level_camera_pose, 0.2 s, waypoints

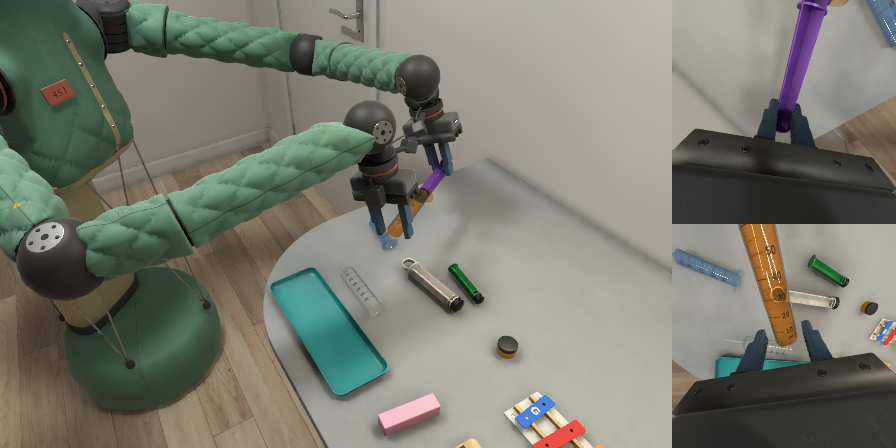R 77 590 690, 20 97 -13, 83 -24 -50, 48. L 202 591 886, 29 94 -19, -80 34 50, 18. Camera 715, -3 64 77, 100 5 0
R519647423520597487583476450048 L550648472529594481420534550018

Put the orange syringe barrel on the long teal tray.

R516648418520597487583476449048 L550648472528594481420534550000
